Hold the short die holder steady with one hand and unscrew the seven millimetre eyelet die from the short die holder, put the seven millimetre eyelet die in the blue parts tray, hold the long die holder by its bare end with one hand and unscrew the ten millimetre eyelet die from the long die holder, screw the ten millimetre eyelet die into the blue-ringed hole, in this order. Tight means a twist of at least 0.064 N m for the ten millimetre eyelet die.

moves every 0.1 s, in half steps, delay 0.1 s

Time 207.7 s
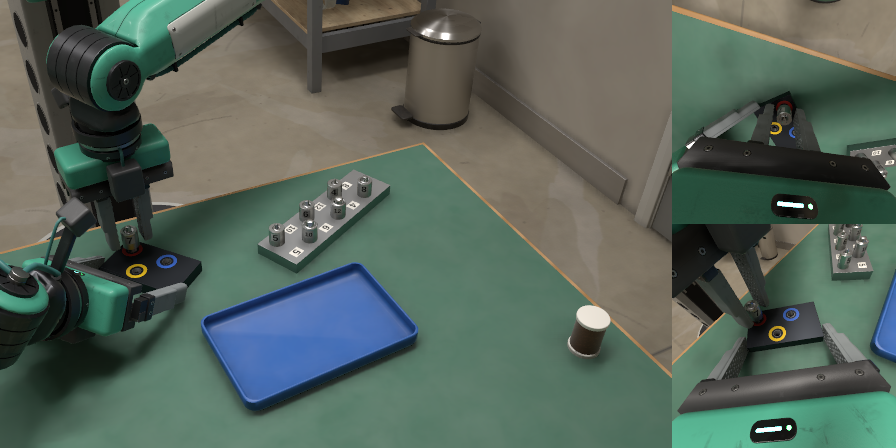C539 R451647406533551579592500462100e363586417 L445641415500600500589500545028e495573494

hold
L500498503
hold
L500498503500500500472
hold
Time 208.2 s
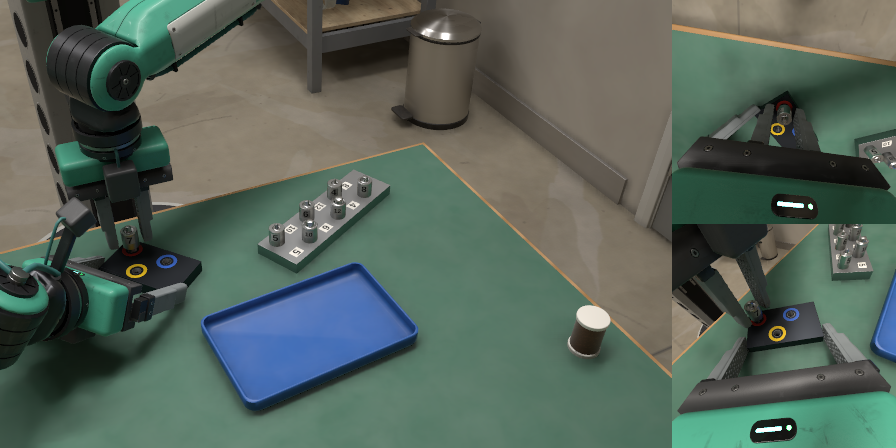C539 R451647406533551579592500461100e363586417 L445641415500600500591500541021e495573494

hold
hold
L500498503500474500500
L500498503500430500500
L500498503500398500500
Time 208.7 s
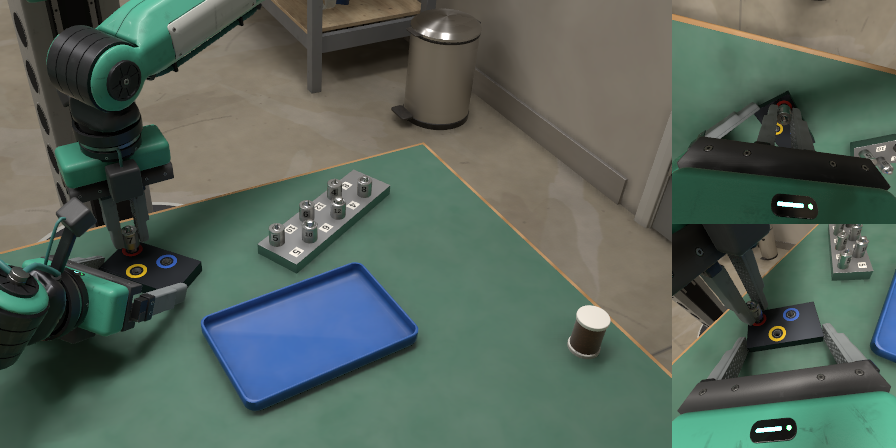C539 R451647406533551579592500462100e363586417 L445641415500600500584500554018e495573494

L500498503500388500500
L500498503500388500500
L502498503499386498500
L502498503499386498500
L501498502500386500500
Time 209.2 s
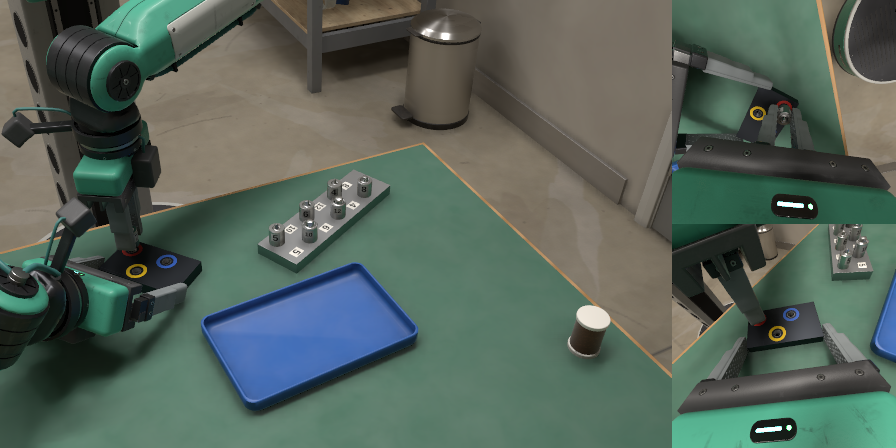C539 R451647406533551579592500462100e363586418 L445641416500600500487500599018e495572494

L500496503498386501500e495494496
L500496503499388498500
L501494504499406498500
L501494504500442500500
L501494502500472500500
